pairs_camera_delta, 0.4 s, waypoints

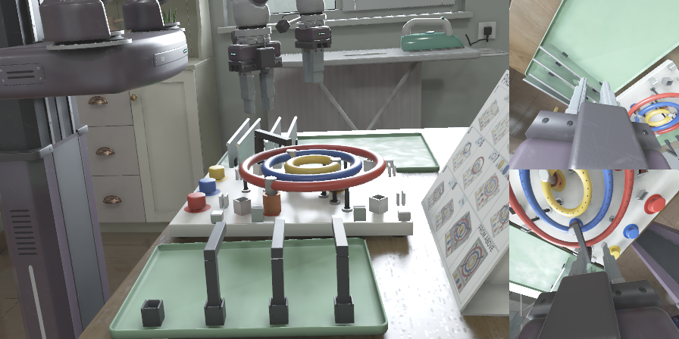R 9 -127 1126, 8 95 29, -83 22 -51, 33. L 147 -228 1402, 7 96 28, 39 23 -89, 28. Base. Camera 383, -7 -96 -28

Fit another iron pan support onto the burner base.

R: position x=+3 y=+33 z=-96 rotation rx=+0.2 ry=+7.7 rz=+2.4 grip=-5 | L: position x=+0 y=+0 z=+0 rotation rx=+0.1 ry=+0.0 rz=+0.0 | base forward=+0 left=+0 turn_left=+0.0
